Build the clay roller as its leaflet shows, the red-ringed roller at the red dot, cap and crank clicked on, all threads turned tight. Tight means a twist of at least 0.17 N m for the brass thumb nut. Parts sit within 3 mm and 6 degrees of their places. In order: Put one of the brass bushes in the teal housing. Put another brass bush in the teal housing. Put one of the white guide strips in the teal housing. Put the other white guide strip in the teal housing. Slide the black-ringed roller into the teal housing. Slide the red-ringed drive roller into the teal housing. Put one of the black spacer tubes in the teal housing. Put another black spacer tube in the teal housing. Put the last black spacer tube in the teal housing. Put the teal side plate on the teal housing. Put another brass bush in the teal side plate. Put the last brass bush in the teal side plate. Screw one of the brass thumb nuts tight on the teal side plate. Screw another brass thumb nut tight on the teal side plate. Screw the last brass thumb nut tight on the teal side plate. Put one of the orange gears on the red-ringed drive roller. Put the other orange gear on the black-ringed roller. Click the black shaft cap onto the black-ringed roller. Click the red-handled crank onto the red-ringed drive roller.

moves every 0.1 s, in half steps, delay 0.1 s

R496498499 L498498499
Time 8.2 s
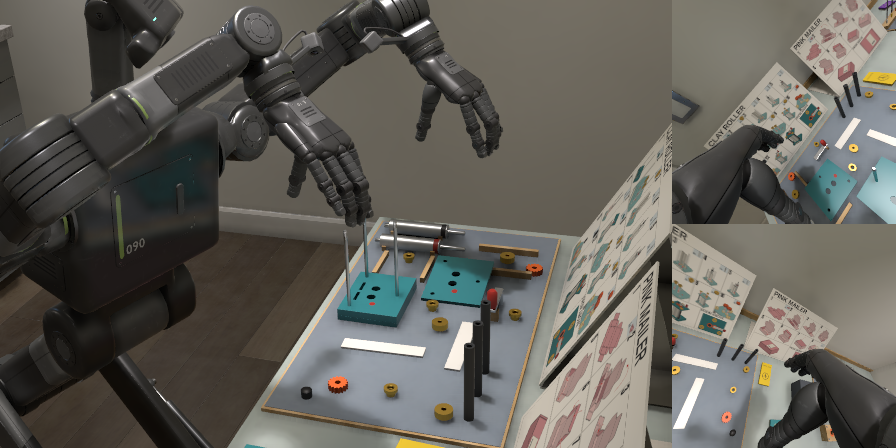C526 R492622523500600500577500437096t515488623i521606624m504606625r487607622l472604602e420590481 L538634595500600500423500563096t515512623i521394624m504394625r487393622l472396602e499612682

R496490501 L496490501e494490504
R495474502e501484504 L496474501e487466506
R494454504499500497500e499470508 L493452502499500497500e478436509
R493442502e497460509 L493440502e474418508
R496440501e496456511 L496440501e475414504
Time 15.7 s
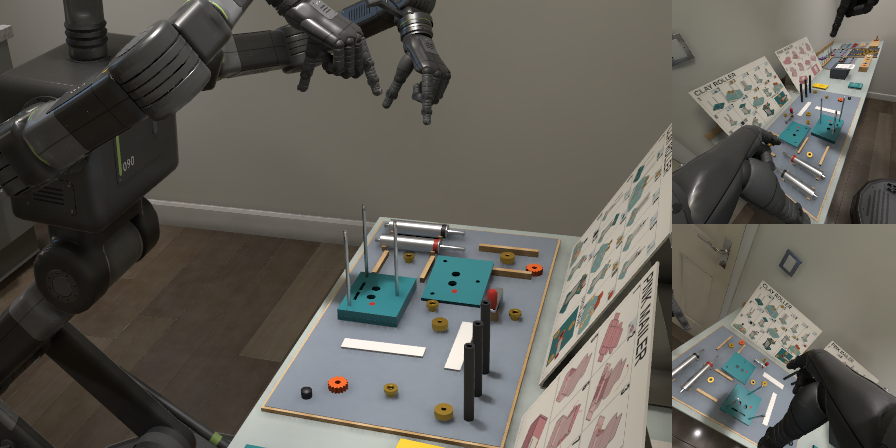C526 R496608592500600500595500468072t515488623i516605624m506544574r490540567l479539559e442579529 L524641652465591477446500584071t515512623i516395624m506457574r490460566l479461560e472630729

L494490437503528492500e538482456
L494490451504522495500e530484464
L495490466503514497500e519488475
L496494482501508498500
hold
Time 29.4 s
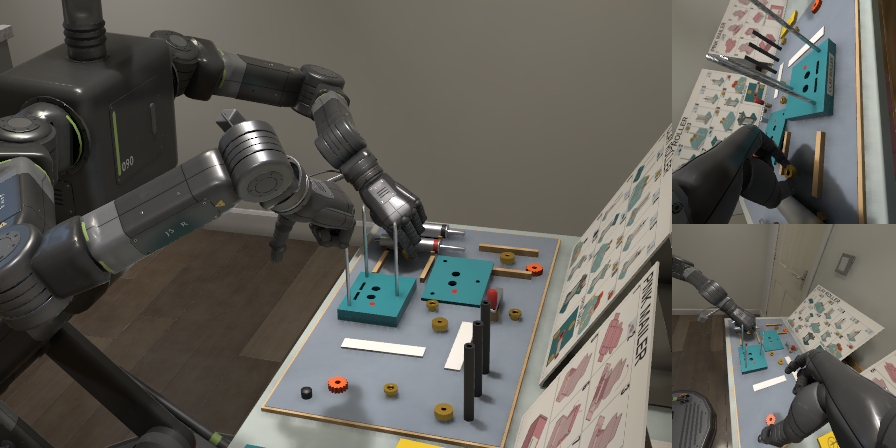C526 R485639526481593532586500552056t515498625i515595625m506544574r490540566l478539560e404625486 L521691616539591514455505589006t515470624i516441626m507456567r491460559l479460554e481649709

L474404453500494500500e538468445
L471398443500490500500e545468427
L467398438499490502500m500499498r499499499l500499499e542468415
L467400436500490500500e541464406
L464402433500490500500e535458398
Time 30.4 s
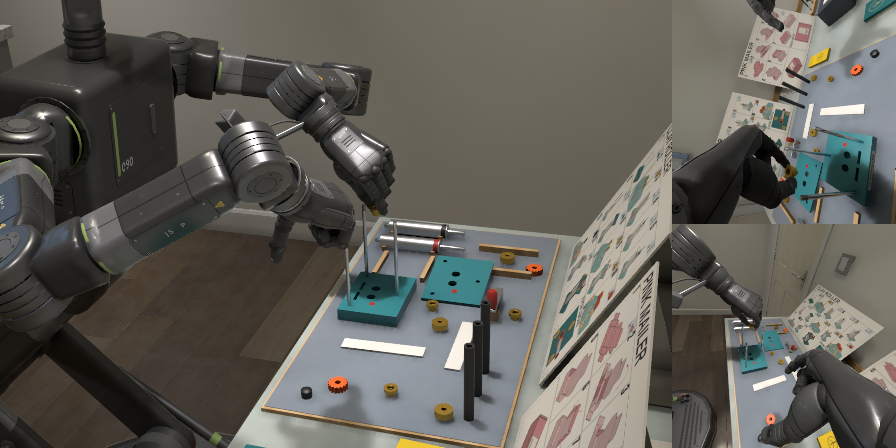C526 R485639525481593532586499552056t515498625i515595625m506544574r490540566l478539560e404625486 L507658587536591519443505582007t516470624i516441626m507455563r490458556l478458551e496635673

L493610491
L497614501
L499608504e481550517
L499584502
L497556501
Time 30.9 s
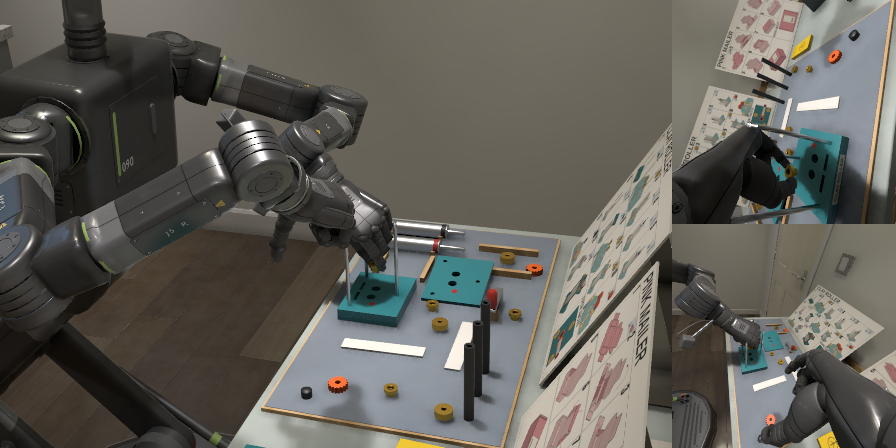C526 R485639526481593532586499552056t515498625i515595625m506544574r490540566l478539560e404625486 L506682585535591520442505581007t516470624i516441626m507455563r490458556l478458551e492648672

L497528501
hold
hold
hold
hold
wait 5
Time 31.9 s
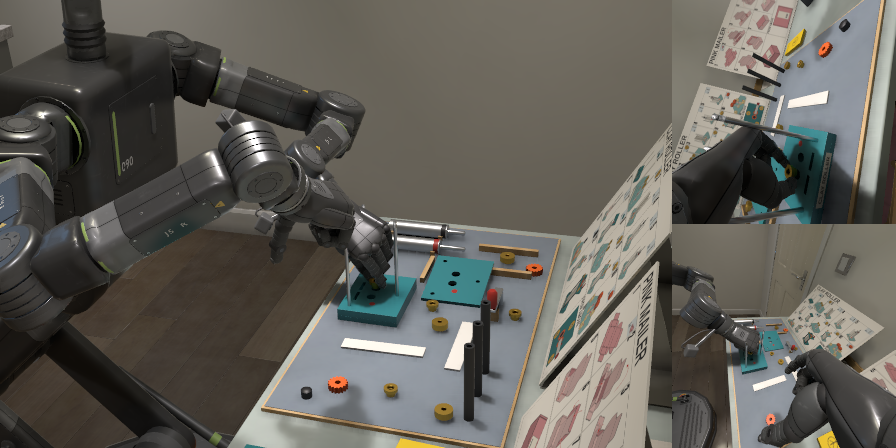C526 R485639526481593532586499552056t515498625i515595625m506544574r490540566l478539560e404624486 L506688585535591520442505581007t516470624i516441626m507455563r490458556l478458551e490651673

L501498504
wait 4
L499498504
L498500506498500499500
L500500506
L500502506
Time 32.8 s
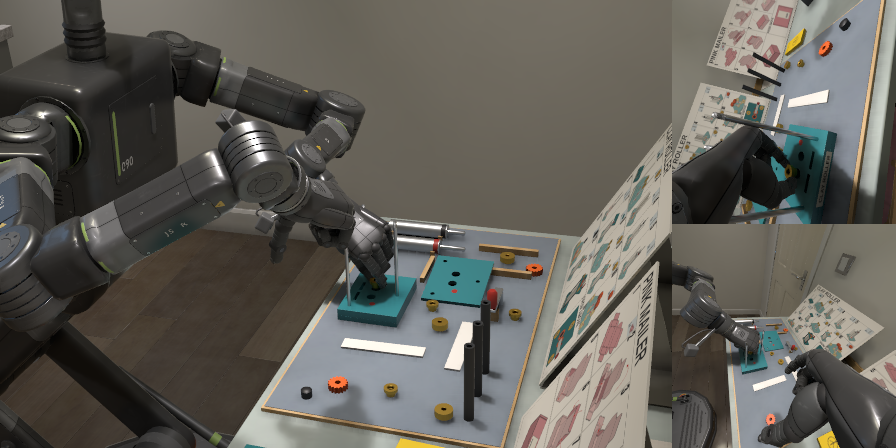C526 R485639526481593532586499552056t515498625i515595625m506544574r490540566l478539560e404624486 L506688585536591519442505581007t516470624i516441626m507455563r490458556l478458551e490651673

L500504506
L499506504
L499504504
hold
hold
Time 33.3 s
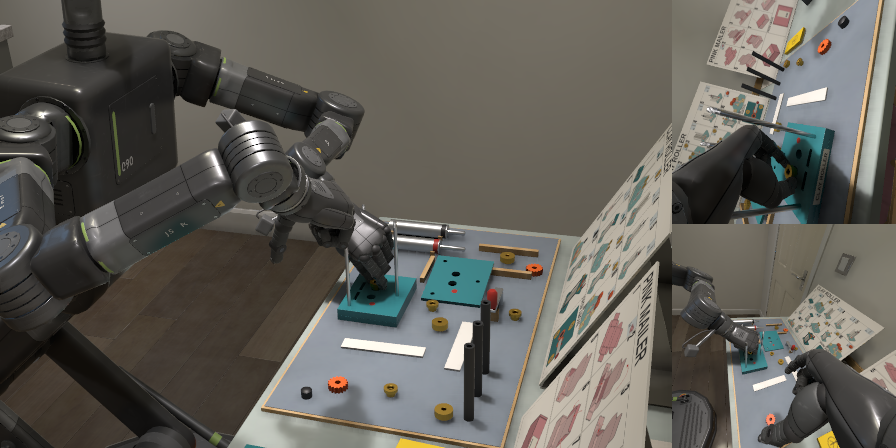C526 R485639526481593532586499552056t515498625i515595625m506544574r490540566l478539560e404624486 L507689586536591519442506581007t515470624i516441626m507455563r490458556l478458551e490652674

hold
L499500502t501491498i502510497r500499500
Lt500497499i500503499
L499502502t500501500i500499500r500501500
Lt500501500r500501500
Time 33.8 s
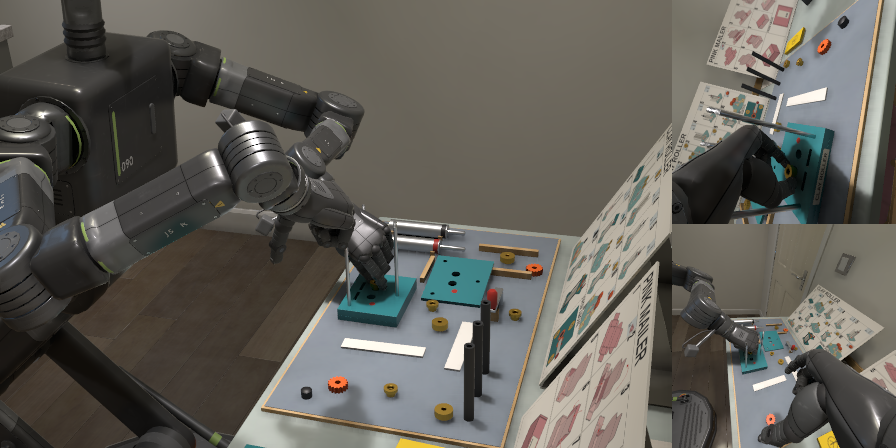C526 R485639526481593532586499552056t515498625i515595625m506544574r490540566l478539560e404624486 L506689586536591519442506581007t515470624i516440626m507455563r490457556l478458551e490652674

Lt501502500i500499500
Lt501503500i500499499
Lt501506500i499495499m500500502r500500501l500501501
Lt501507501i499493499m500499504r500502503
Lt501508501i499495500m500500505r500501506l500501504
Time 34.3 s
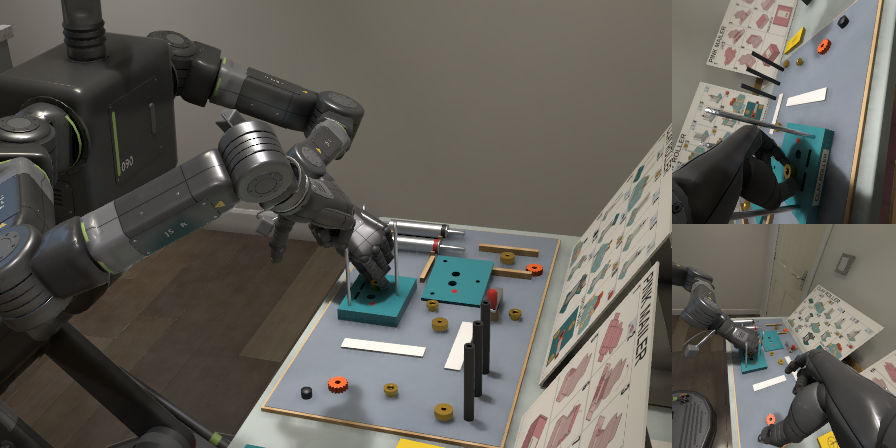C526 R485639526481593532586499552056t515498625i515595625m506544574r490540566l478539560e404625486 L507689586536591519442506581010t514471623i515437625m507455564r490458556l478459551e490652674

Lt501508501i500498500m500502507r500501504l500501503
R501502503498500499500t500505500i500495500 L499500504m499502506r500500503l501501506
R506510502495500496500t500510500i500489500 Lt502508502r500500502
R514528503488502492500t500511500i500488500 Li500501500m500500502r500500502l501501504
R523548502479506486500t500510500i500489500 Lt502507502m500499502r500500502l500500502
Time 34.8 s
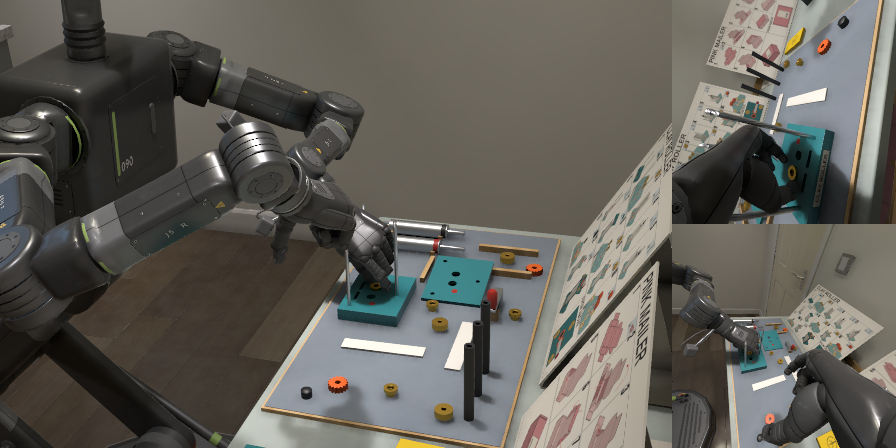C526 R485640526482593531586499552049t515503625i515590626m506544574r490540566l478539560e404625486 L507689585536591519442506581016t515476624i515432625m506457572r490460562l479461557e490652674

R530566500472508484500t500510500i500488500 Lr500500502
R534572499469508481500t500510500i500488500 Lr500500502l500500501
R536574500467508480500t500509500i500495500 Lm500500501r500500502
R536576500467508480500t500509500i500495500
R536576500467510480500t500509498i501487497m500500499r500500499l501500499 Lt502507501
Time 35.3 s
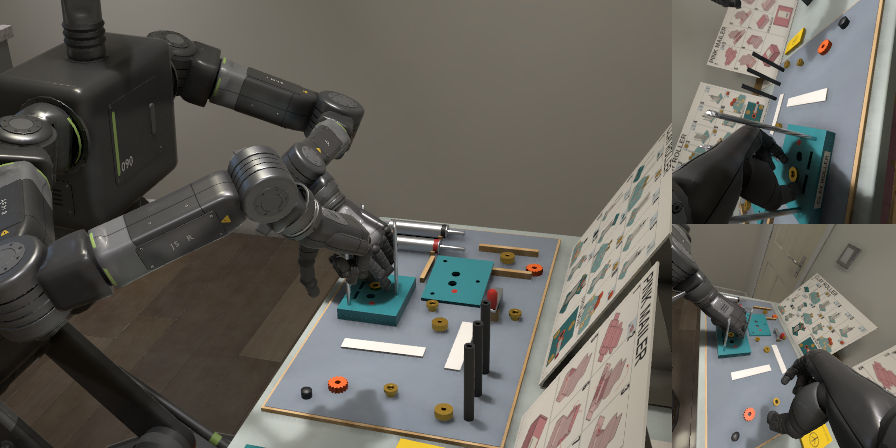C526 R493655524495599512588498547025t515518625i515573626m506543574r490540566l478539560e403629487 L507689585536591519442506581017t515477625i515432625m506456574r490460565l479461560e490652674

R536578500466510482500t500500499i500497500m499500500r499500500l501500500
R538578500464510481500t500504499i500496499m500500501
R538578500464510481500t501519495i502484495m500500498r500500498l500500498 Lt502506500
R535574502466508482500t500499501i500503501m500500501r500500501l500500501e519528511
R534572501468508483500t500495502r500500501l500500501e523530514
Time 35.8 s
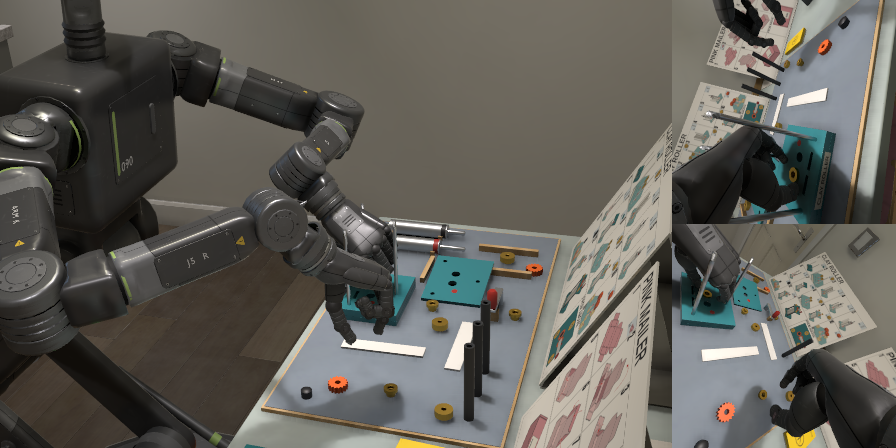C526 R502674523510598484591497541010t515529623i516563624m506543574r490540565l479539559e405635488 L507689585536591519442506581018t515478625i515432625m506457574r490460566l479461560e490652674

R530560500471508486500t499489503m500500501l500500501 Lt502505501
R523544502478506490500 Lt502504501
R513524500487504494500t500499500
R504510501
Lt502503500
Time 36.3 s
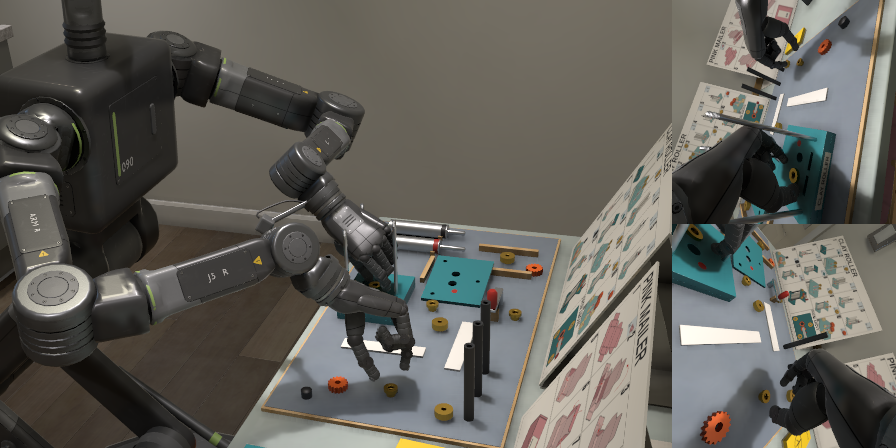C526 R509687522518592465593496537018t515524625i516570626m506543574r490540566l478539560e410641492 L507689586536591519442506581019t515479625i515432625m506457574r490460566l479461560e490652674

R499498502498500499500
Lt502502500
hold
Lt502501501
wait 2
R499510502 Lt502501501
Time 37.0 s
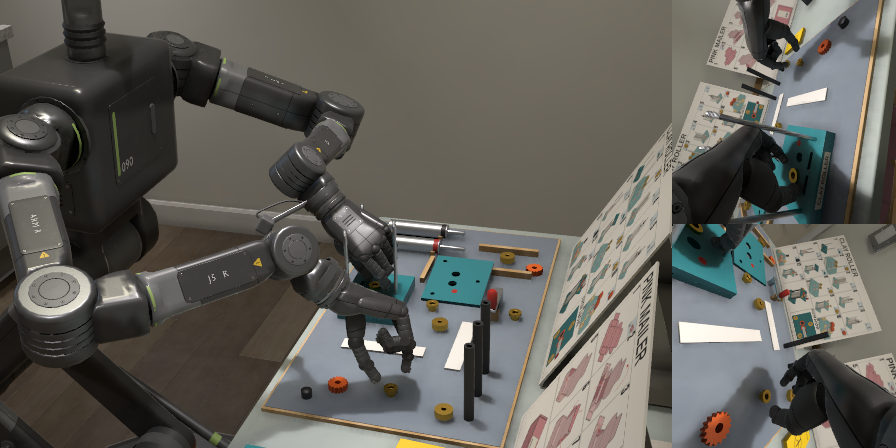C526 R509687522519591464593495537018t515524625i516570626m506543574r490540566l478539560e410641492 L506689586536591519442506581019t515478625i515432625m506457574r490460566l479461560e490652674

R500522500
R500534500 Lt502501500
R500530500t500504500i499496500 Lt502501500
R499522502t500506500i500493500
R497510503t500506500 Lt502500500
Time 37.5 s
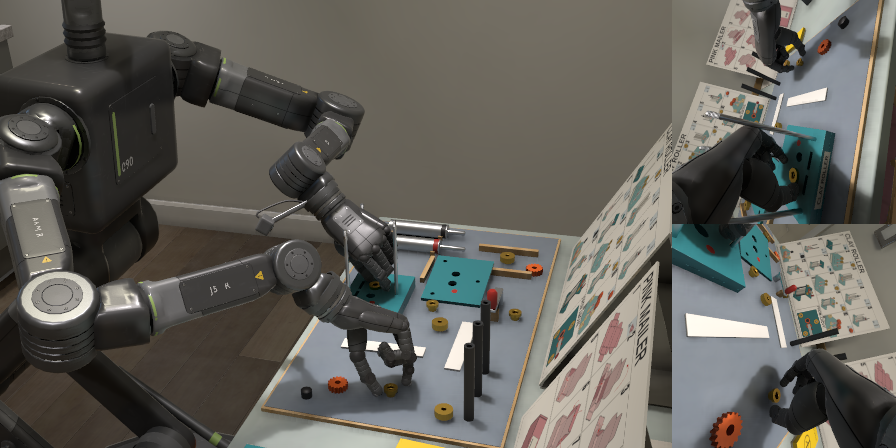C526 R509693521519591464593495537015t515526625i515568626m506543574r490540566l478539560e409644492 L506689586536591519442505581018t515478625i515432625m506457574r490460566l479461560e490652674

R499502504t500505500i501492500
Rt500505500i501493500
Rt500501499i500497499
Rt501506498i501494498r500500499
Rt501511496i501490496m500500497r500500497l501500497
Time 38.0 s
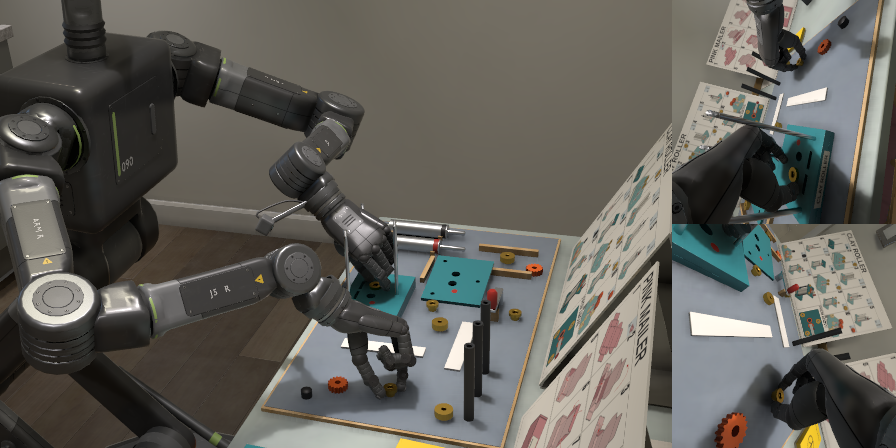C526 R509694522519591464593495537008t515530625i516561626m506543574r490540566l478539560e409644493 L506689586536591519442506581017t515477624i515432625m506457574r490460566l479461560e490652674

Rt502515496i502487496
Rt501513496m500500497r500500497
Ri502487496m500500497r500500497l501501497
Rm500500497
Rm500500497r500500497
